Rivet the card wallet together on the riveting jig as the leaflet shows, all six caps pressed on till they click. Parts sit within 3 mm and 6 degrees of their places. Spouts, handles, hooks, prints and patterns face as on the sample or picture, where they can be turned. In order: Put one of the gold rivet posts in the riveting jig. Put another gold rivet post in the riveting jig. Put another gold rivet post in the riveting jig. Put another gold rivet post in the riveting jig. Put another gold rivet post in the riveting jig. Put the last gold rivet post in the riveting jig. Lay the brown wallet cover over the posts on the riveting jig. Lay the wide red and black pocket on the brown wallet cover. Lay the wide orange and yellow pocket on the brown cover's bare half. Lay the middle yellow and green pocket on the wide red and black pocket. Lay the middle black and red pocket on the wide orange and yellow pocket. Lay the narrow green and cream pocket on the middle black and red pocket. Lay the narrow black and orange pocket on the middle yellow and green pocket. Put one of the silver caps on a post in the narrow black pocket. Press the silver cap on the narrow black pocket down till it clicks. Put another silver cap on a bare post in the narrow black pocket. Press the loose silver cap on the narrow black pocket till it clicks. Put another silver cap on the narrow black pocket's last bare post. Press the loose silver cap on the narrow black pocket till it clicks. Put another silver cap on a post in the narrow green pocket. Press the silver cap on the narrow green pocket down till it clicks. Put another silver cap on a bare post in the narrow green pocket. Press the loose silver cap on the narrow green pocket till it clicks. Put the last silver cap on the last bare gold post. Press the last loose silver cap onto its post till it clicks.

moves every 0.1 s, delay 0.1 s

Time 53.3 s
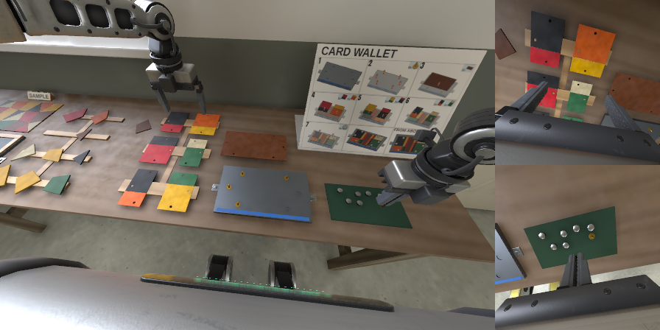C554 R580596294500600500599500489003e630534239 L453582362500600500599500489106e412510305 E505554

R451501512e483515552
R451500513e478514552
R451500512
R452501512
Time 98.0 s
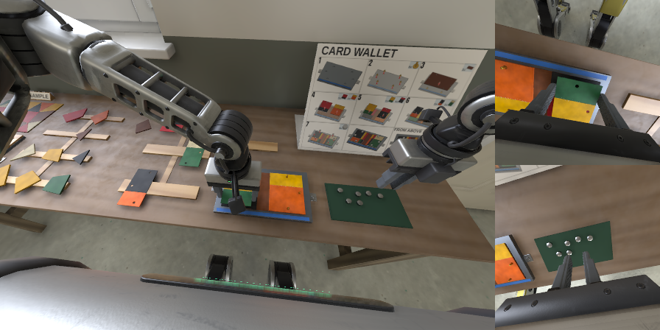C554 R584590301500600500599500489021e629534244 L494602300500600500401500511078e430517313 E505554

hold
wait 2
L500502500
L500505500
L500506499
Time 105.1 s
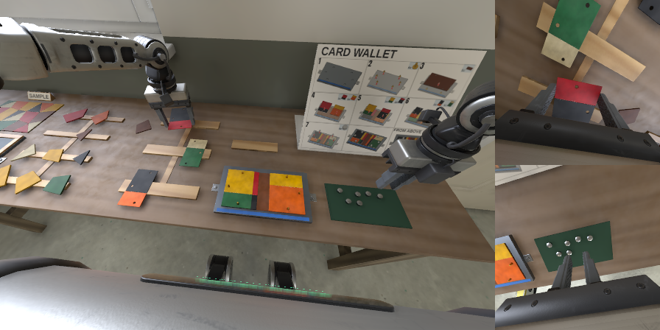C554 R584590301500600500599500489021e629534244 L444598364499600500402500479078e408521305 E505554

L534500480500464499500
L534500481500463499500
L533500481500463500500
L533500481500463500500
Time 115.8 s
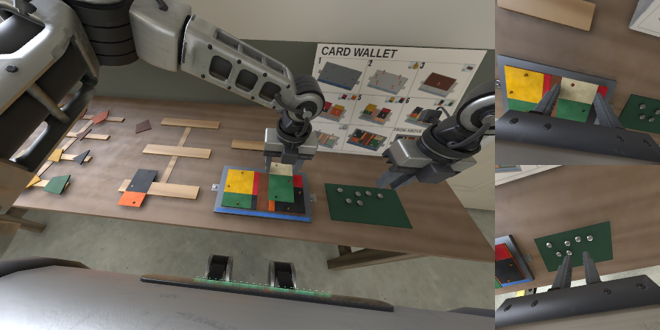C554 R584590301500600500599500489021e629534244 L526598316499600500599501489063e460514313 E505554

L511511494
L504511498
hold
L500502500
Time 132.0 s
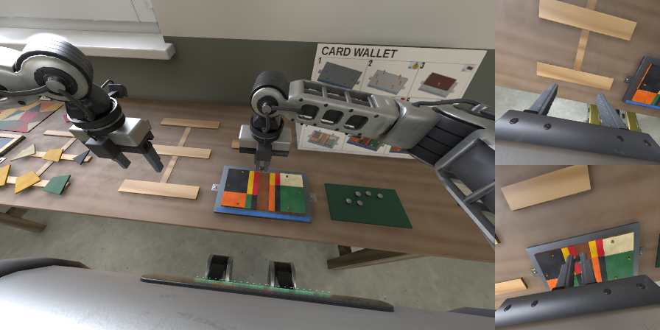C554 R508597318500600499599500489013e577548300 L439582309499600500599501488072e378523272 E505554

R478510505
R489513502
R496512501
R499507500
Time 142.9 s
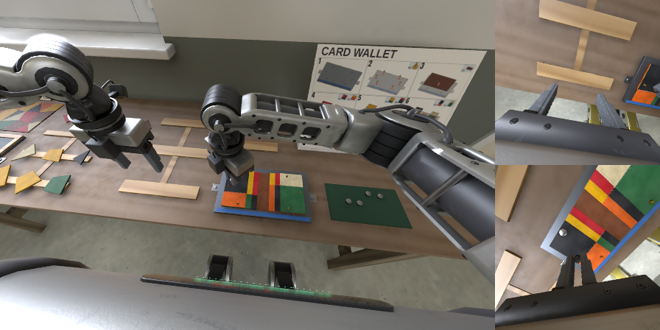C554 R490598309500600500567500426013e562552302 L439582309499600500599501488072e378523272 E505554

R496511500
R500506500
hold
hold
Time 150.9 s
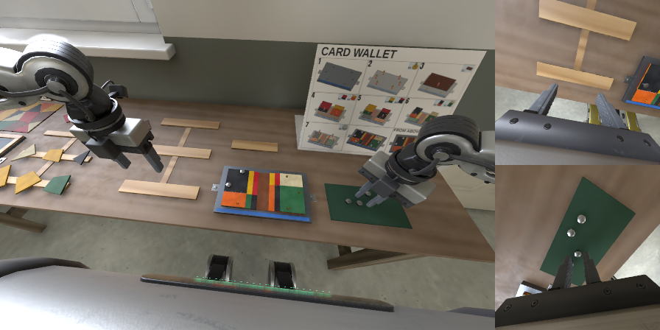C554 R577603297500600500558500419021e628540247 L439583309499600500599501488072e378523272 E505554

R500510500
R500511500
R500509500
R500506500
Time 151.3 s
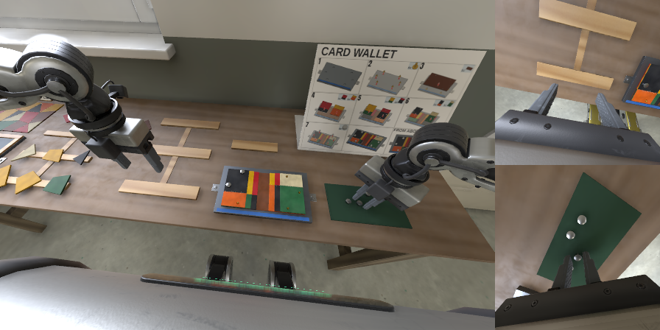C554 R577607298500600500558500419021e628541247 L439583309499600500599501488072e378523272 E505554

R500503500
hold
hold
R500500500500500500479
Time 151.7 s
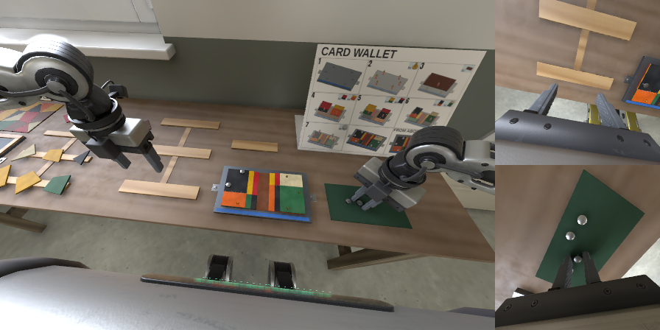C554 R577608297500600500559500419021e628542247 L439583309499600500599501488072e378523272 E505554

hold
hold
hold
R501498500
R501493500
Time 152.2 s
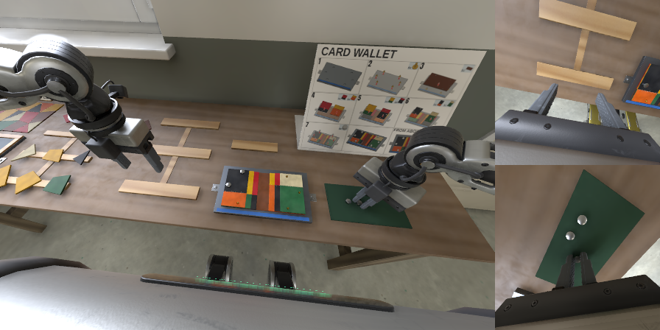C554 R577608297500600500559500419013e628542247 L439583309499600500599501488072e378523272 E505554

R498484500
R494476500
R486476500
R475482500
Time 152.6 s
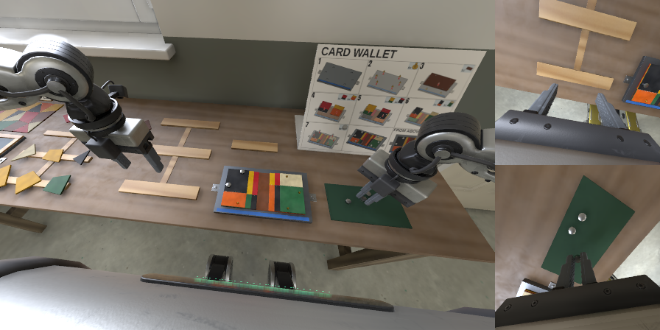C554 R574599297500600500559500419013e628540249 L439583309499600500599501488072e378523272 E505554

R464490499e489507531
R455496499e482510541
R449500499
R447501499
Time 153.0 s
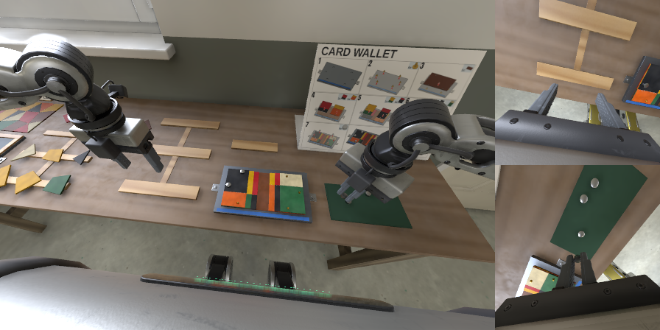C554 R558596297500600500559500419013e623543261 L439582309499600500599501488072e378523272 E505554

R447500499
R447500500
R447500500
R446500499
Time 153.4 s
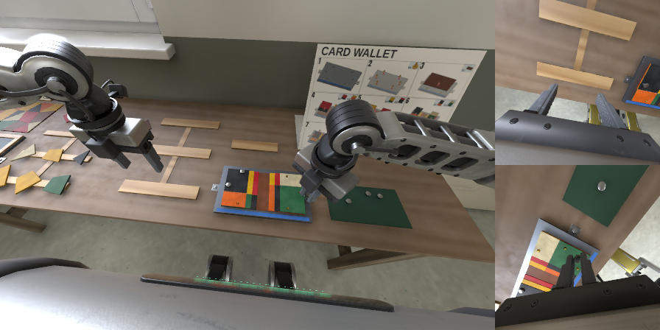C554 R535597297500600500559500419013e607550281 L439582309499600500599501488072e378523272 E505554

R446500498e450501533
R447500499e450493530
R449500499e451496523
R452500499
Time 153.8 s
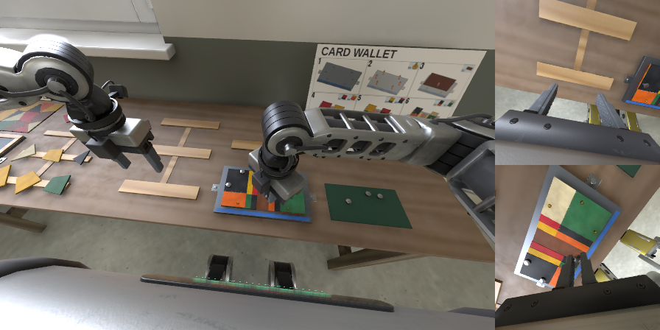C554 R511597296501600500558499419013e585551296 L439583309499600500599501488072e378523272 E505554

R461503499
R472509499
R483512500
R493512500
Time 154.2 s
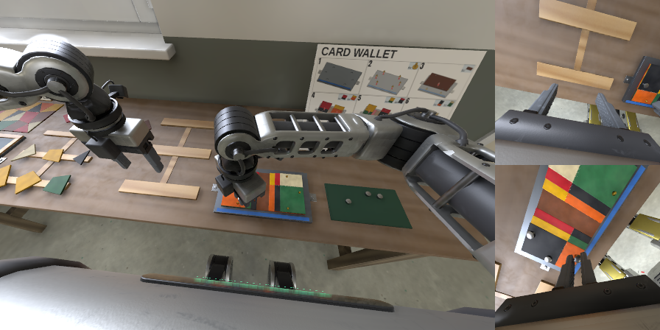C554 R496599296500600500558499419013e568552301 L439583309499600500599501488072e378523272 E505554

R498509500
hold
hold
hold
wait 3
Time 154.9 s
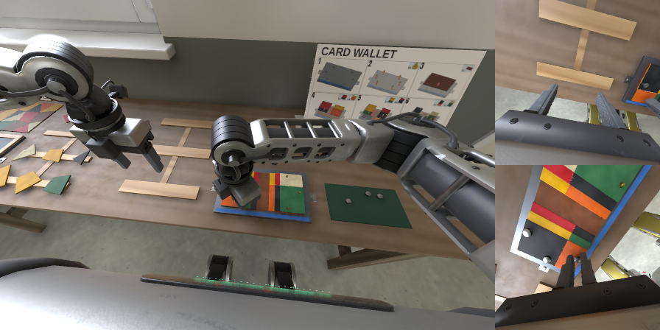C554 R495602296500600500559500419013e566554301 L439583309499600500599501488072e378523272 E505554

hold
R500503500
R500505500
R500505500
R500504500
hold
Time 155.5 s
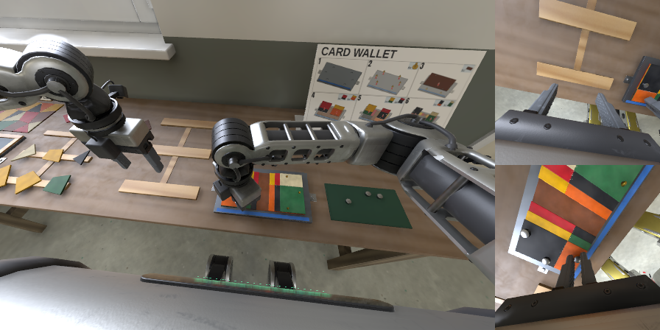C554 R495604296500600500559500419013e567555300 L439583309499600500599501488072e378523272 E505554

hold
hold
R500500500
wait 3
R500500500500500500510
R500500500500500500508
hold
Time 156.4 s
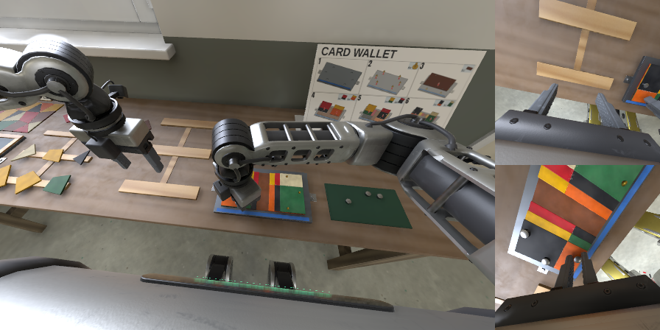C554 R495604296500600500558500419023e567555300 L439583309499600500599501488072e378523272 E505554

hold
hold
R500498500
R500496500
R500494500
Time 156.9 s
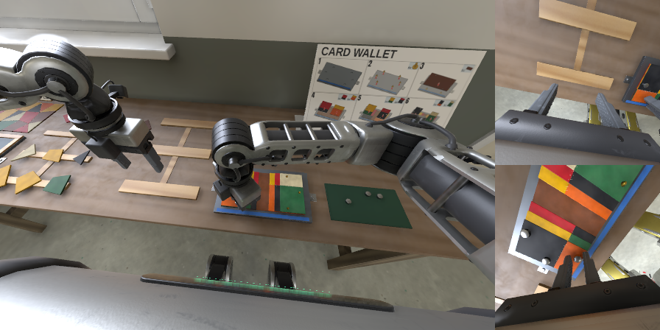C554 R495603296500600500558500419021e567555300 L439583309499600500599501488072e378523272 E505554

R500495500
hold
R500499500
R500500500500500500479
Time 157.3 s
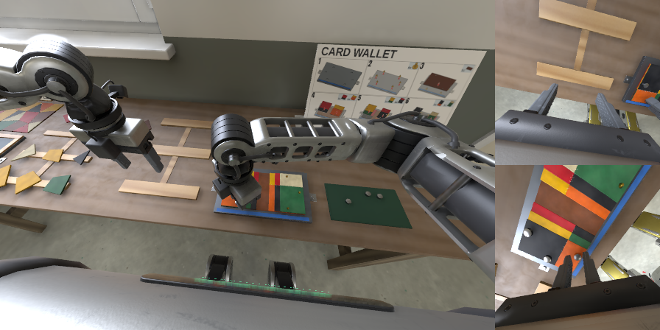C554 R495602296500600500559500419021e566554301 L439583309499600500599501488072e378523272 E505554

R500500500
hold
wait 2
R499502499
R498505499
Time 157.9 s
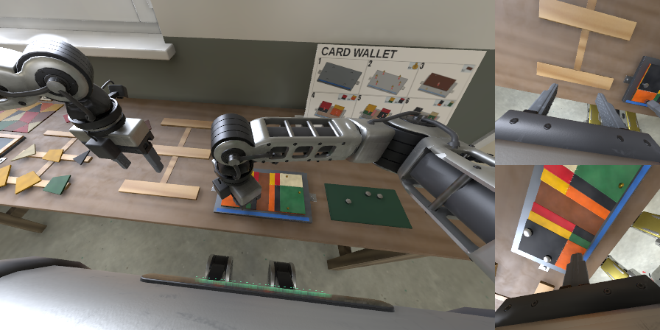C554 R495602296500600500559500419000e566554301 L439583309499600500599501488072e378523272 E505554

R499509499
R500512499
R500516499
R501519500
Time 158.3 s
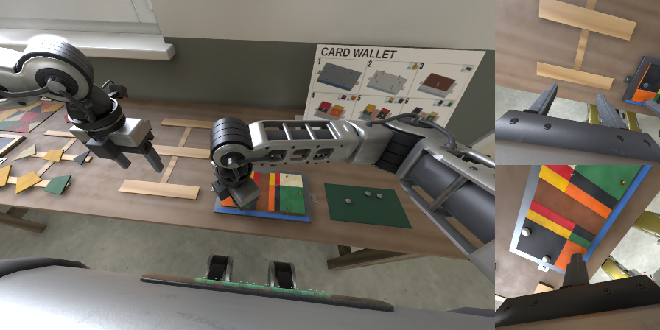C554 R494603296499600500559501419000e566554301 L439583309499600500599501488072e378523272 E505554

R501520500
hold
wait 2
R501515500
R501508500
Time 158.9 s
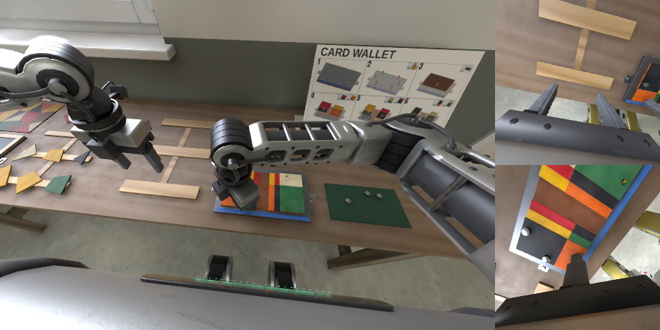C553 R491599292499600501559501419000e563551297 L436579305499600500599501488072e375519268 E505554

R501497500
R502486500
R508482500
R517488501501500500521
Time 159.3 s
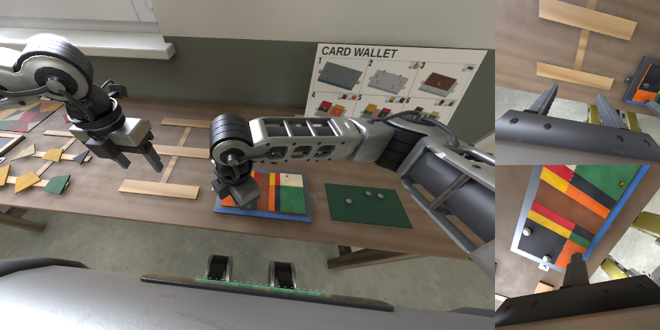C554 R494600296500600499559500419000e566553301 L439582309499600500599501488072e378523271 E505554

R529495501
R539498501
R547500502
R552500502
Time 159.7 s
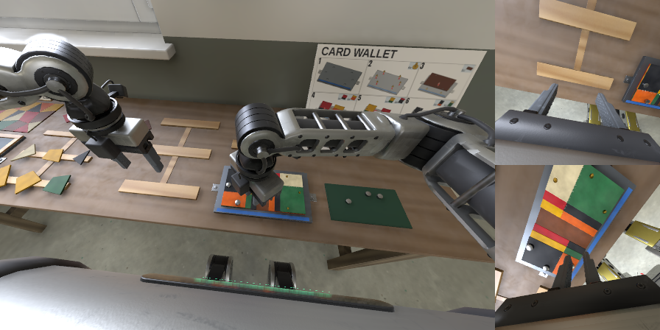C554 R507597296500600500559501419021e578551299 L439582309499600500599501488072e378523271 E505554

R554500502
R554501502
R553501502
R553500502
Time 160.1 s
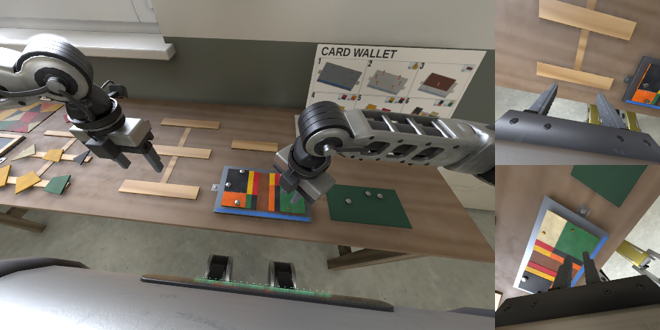C554 R530597297499600501559501419021e602548287 L439583309499600500599501488072e378523271 E505554

R553500502
R553501502
R550500502
R545501502
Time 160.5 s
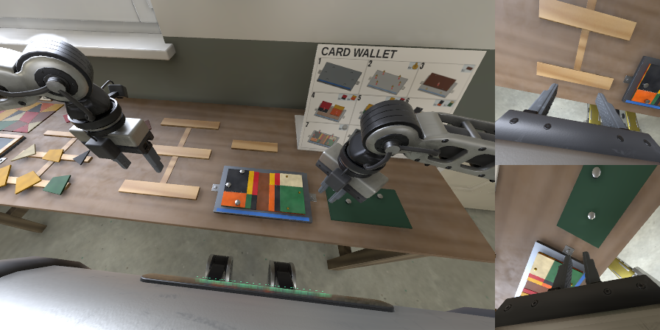C554 R554597298499600500559501419021e620543268 L439583309499600500599501488072e378523271 E505554

R535507502
R523512501
R512513500
R504512500
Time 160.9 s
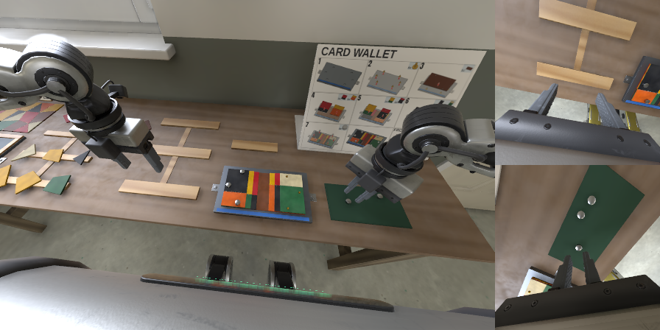C554 R570601299500600500559501419021e626540254 L439583309499600500599501488072e378523272 E505554

R501507500
hold
hold
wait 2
R500503501
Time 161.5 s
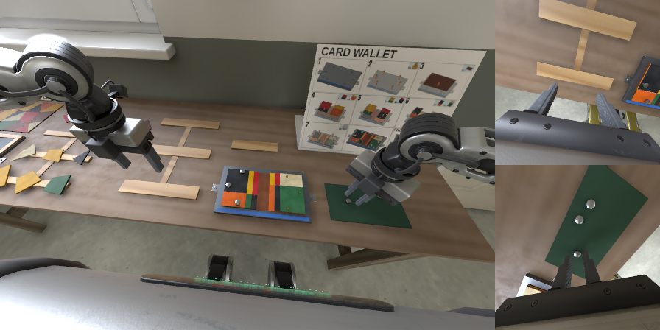C554 R570603299500600500559500419021e626540254 L439583309499600500599501488072e378523272 E505554

R500506501
R500510500
R500512500
R500510500
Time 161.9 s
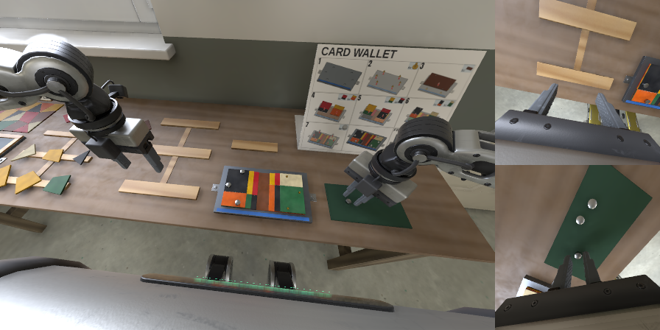C554 R570605299500600500559500419021e626541254 L439583309499600500599501488072e378523272 E505554

R500506500
R500503500
hold
hold
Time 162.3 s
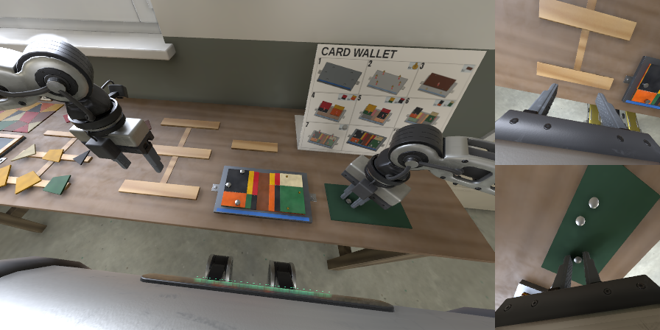C554 R570608299500600500559500419021e626542254 L439583309499600500599501488072e378523272 E505554

R500500500500500500479
hold
hold
hold
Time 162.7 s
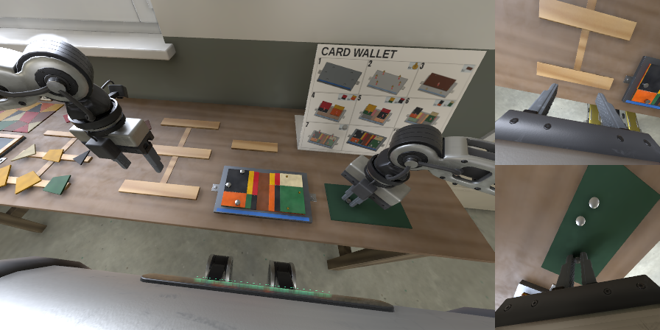C554 R570609299500600500559500419013e626542254 L439583309499600500599501488072e378523272 E505554

hold
R500495500
R499489500
R497481501
R493476503
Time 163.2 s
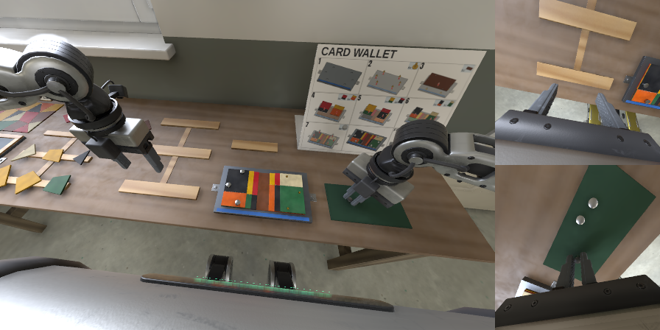C554 R570605299500600500559500419013e626542254 L439583309499600500599501488072e378523272 E505554

R484478507
R475485511
R466493516
R458498519
